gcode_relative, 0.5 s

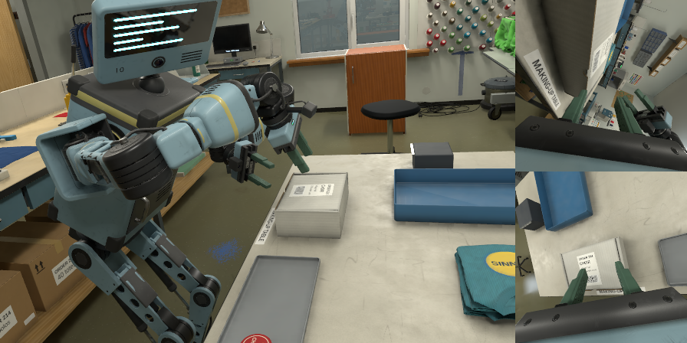R 566 -117 1056, 33 33 -89, 4 -94 -34, 51. L 433 -15 971, 85 -48 -23, 26 1 96, 50. Base. Camera 787 -1050 1412, -32 87 -36, 95 30 -12

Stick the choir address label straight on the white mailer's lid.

T2 G91 G1 X1.3 Y0.0 Z13.5 A-1.4 B-2.1 C0.0 S50.2
